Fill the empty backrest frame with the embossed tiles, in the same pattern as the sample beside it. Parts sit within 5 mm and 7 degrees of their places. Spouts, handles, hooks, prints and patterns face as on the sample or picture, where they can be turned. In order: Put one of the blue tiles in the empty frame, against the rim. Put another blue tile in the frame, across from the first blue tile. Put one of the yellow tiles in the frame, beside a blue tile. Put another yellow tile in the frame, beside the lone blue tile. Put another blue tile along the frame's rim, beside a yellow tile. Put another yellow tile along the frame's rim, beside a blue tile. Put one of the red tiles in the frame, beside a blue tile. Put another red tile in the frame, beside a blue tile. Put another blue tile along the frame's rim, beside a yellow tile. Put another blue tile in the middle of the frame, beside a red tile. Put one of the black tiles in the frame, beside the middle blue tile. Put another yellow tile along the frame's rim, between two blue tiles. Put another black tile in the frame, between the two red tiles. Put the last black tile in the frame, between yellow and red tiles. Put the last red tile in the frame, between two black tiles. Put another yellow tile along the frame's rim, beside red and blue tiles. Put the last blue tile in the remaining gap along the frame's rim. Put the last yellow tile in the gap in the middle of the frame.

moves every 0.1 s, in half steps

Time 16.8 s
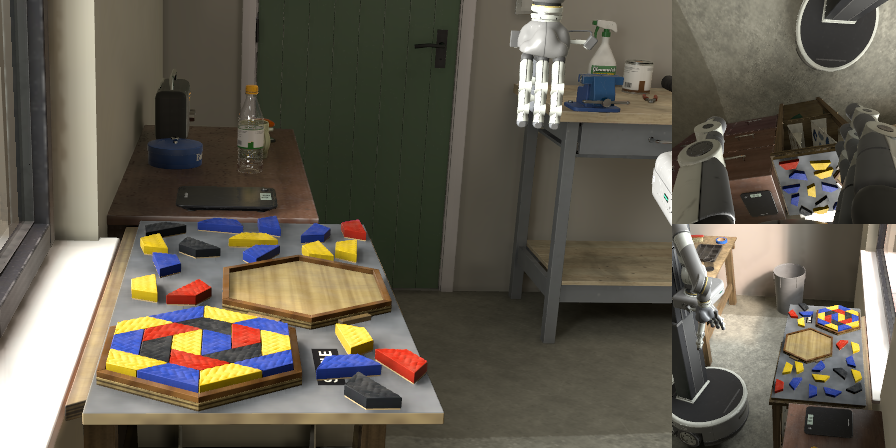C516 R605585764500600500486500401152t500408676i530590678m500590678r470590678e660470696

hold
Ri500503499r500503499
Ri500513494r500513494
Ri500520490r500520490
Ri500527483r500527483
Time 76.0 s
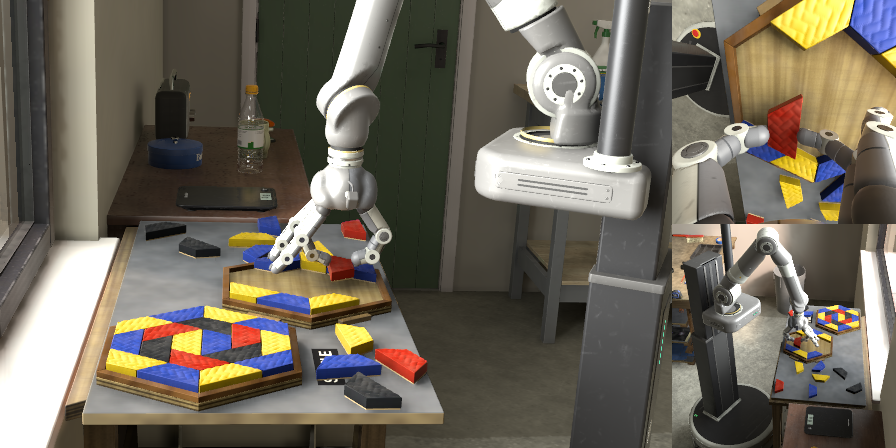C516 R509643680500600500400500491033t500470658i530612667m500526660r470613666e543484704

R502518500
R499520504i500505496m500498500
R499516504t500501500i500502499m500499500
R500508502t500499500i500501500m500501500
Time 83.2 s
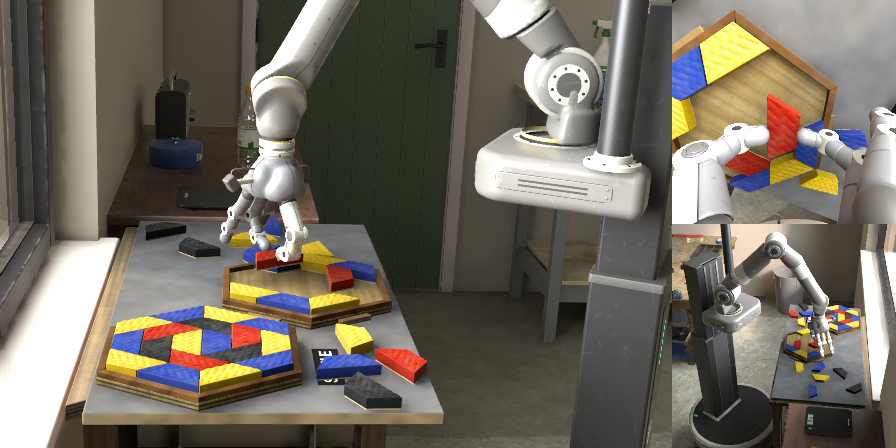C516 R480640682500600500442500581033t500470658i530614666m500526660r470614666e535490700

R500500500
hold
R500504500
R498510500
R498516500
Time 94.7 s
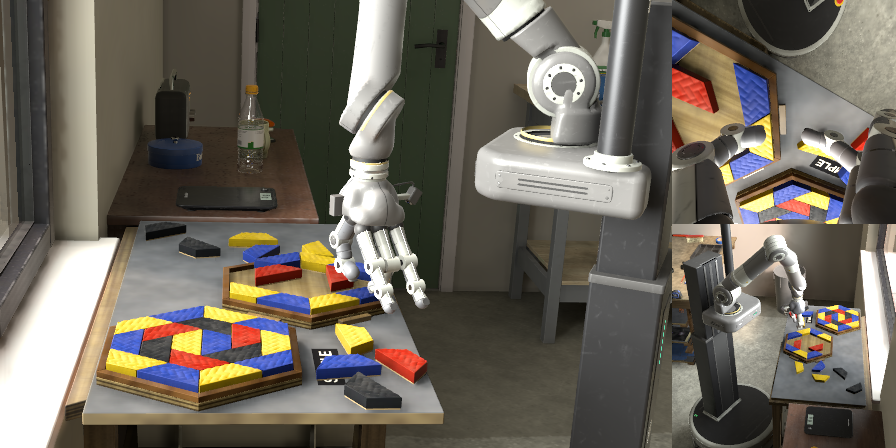C516 R518639644500600499551499414043t500466658i530620662m500532660r470622659e532493702

R488500407498516500500i500503497
R488500407496516499500i500503497
R487500409496516499500i500503497
R487500409498516500500
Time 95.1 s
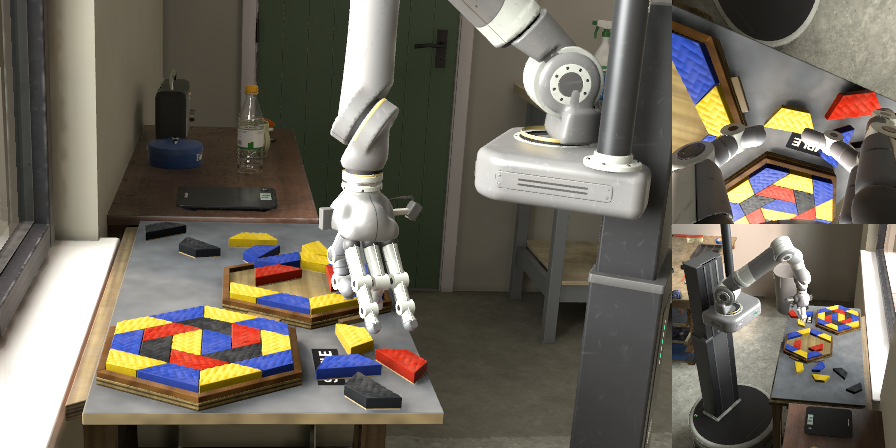C516 R515639621501600498538497408043t500466658i530616664m500532660r470622659e527499690

R490502408498516500500i500505496
R490506408496516499500
R489510418496514499500i500506495e486536452
R490510432498512502500i500505496e489534459
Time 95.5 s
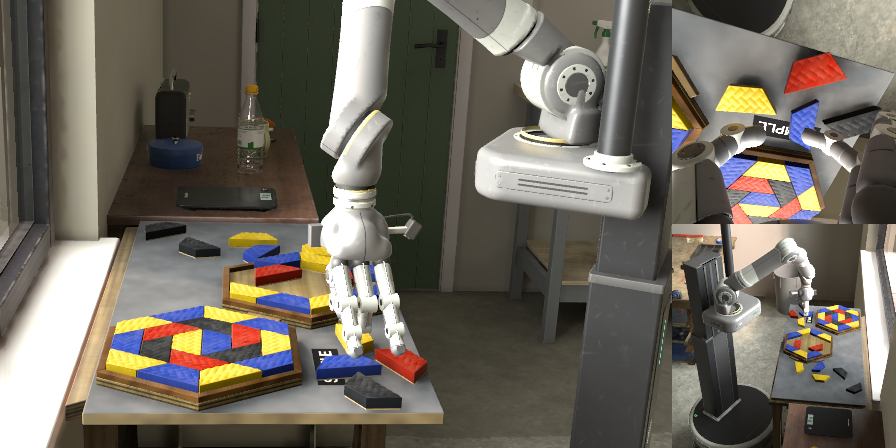C516 R512640601502600496527496404043t500466658i530620661m500532660r470622659e524506677

R494508452498508502500i500505496e494524470
R496506471498504502500e498512481
R499504487e500506492
Ri500502498
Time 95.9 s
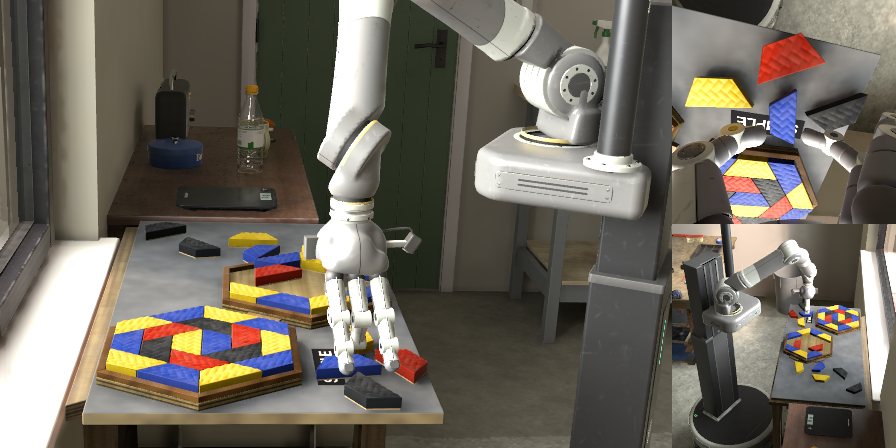C516 R511642593501600496523496403043t500466658i530623659m500532660r470622659e523510672

R500500500498500500500
hold
R500502502
R500514502500496500500
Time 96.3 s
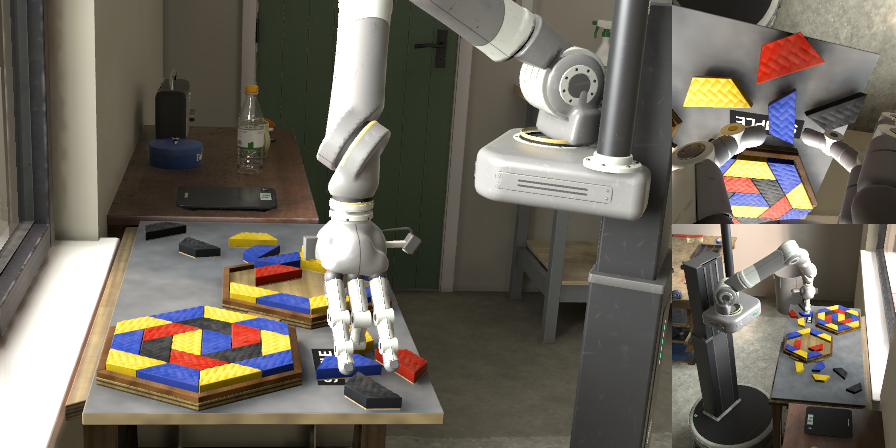C516 R511642593501600495523495403043t500466658i530623659m500532660r470622659e523511672

R500528502500492500500
R500536502500494500500
R500534502t500505500i500502498m500495500r500503498
R500522500t500506500
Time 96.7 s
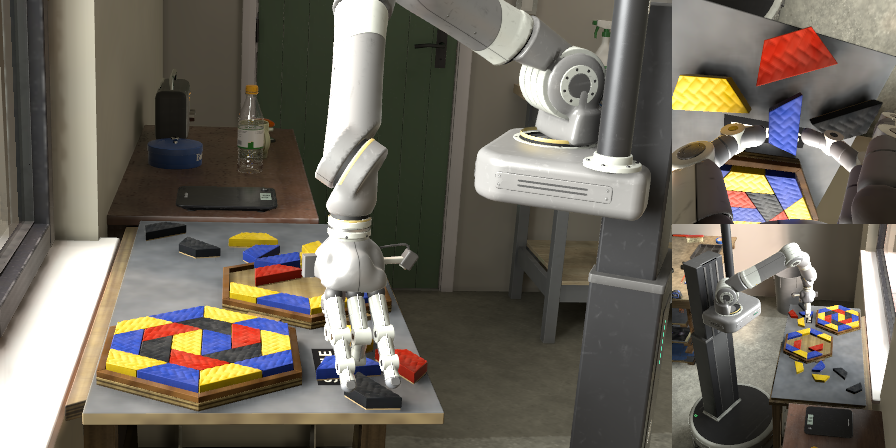C516 R511648594502600495526495404043t500466658i530623659m500532660r470622659e521515670

R500510500m500495500
Rt500504500m500495500
Rt500499500m500498499
Ri500500499m500497498r500496503
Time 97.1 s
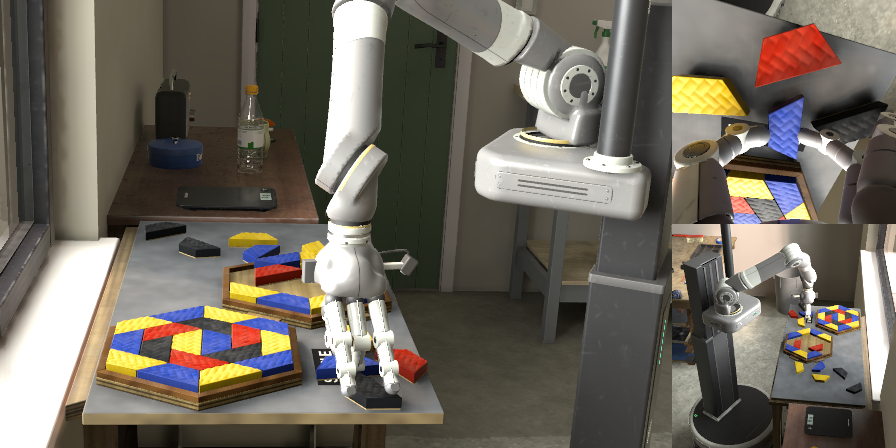C516 R511650594502600495527495404033t500470658i530622659m500527661r470624657e521515670

Rt500499499i500499501r500494505
Rt500501499i500498501m500497499r500494505
R500498500i500499500m500498500r500495504
R500496500t500502500i500499501r500495504
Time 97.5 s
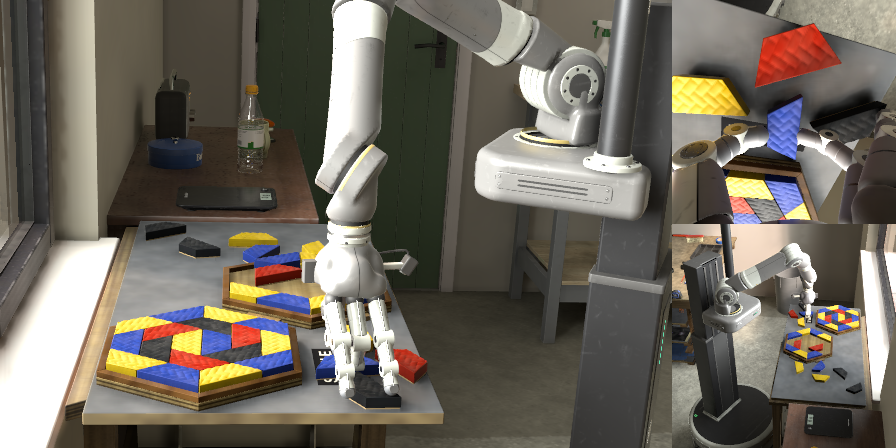C516 R511650594502600495526495404033t500469657i530619662m500526660r470618662e521515670

R500490500i500495504r500496503
R502482500i500494504r500497503
R501472504i500498502m500497499
R498464510500504500500t500502499i500498501r500498501
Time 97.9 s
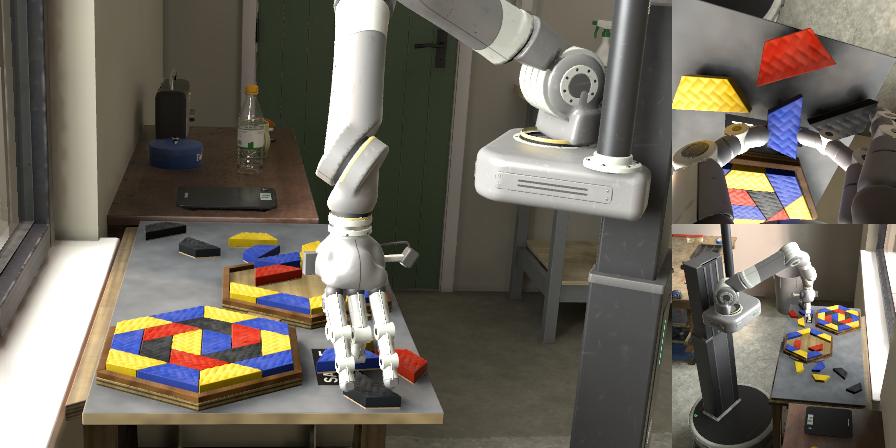C516 R511647594502600495526495404033t500470658i530614665m500526660r470615665e522513671

R495460521500514500500r500501499
R497462534500522500500i500502498r500501499
R494468548500530500500i500507495r500499500
R491478558500536498500
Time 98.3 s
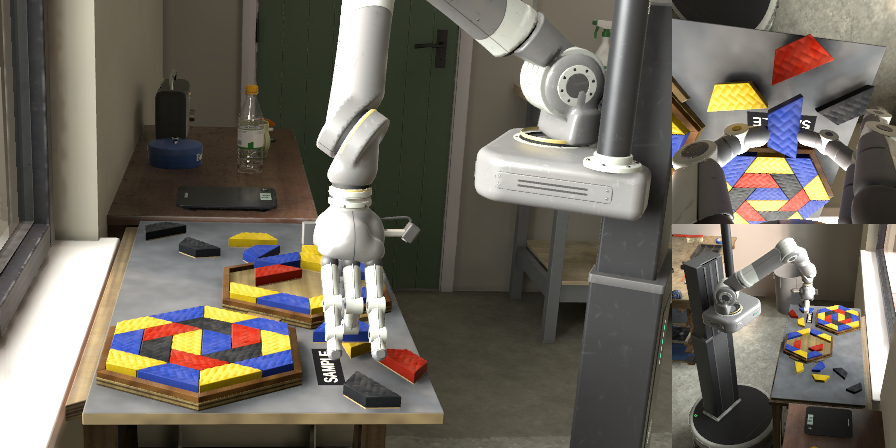C516 R510638601500600495511495401033t500470658i530612667m500526660r470614666e525505678

R491490559500538498500
R491498559502538500500
R491500561502538500500
R491500559500538500500
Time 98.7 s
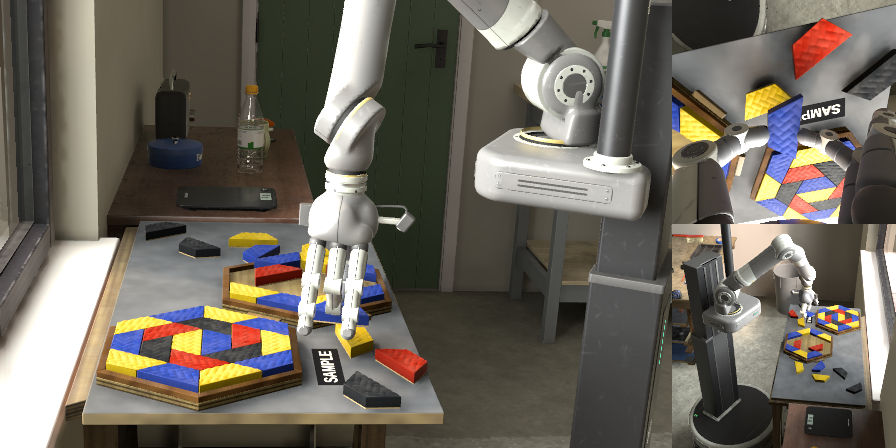C516 R508637614499600495481495402033t500470658i530617664m500526660r470612666e529498685

R491500561500538500500
R491500561500536498500
R491498559500538498500
R491500561502538500500e513482525
